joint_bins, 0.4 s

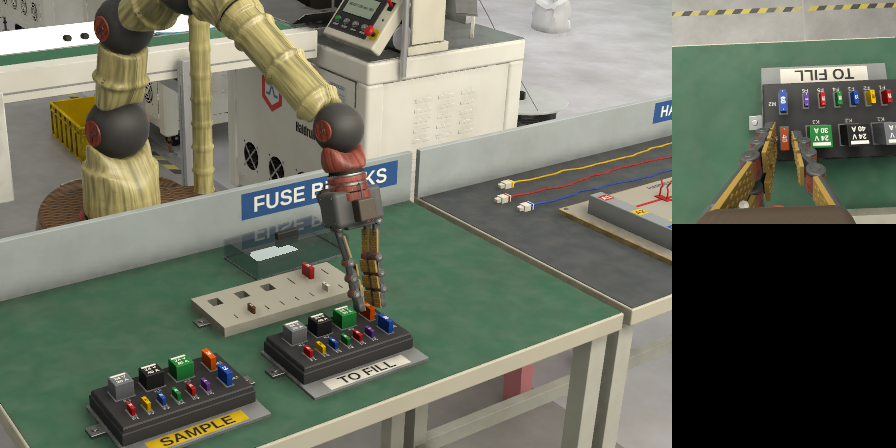R joints -25 12 39 70 -7 40 16, 692 285 68, 33 7 -94, 23 -97 1, 19. Torso joints 47. Base. Camera 2072 -308 848, -85 33 -40, 35 93 2

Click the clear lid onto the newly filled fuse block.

131 110 127 142 147 131 79 57 128 128 128 128
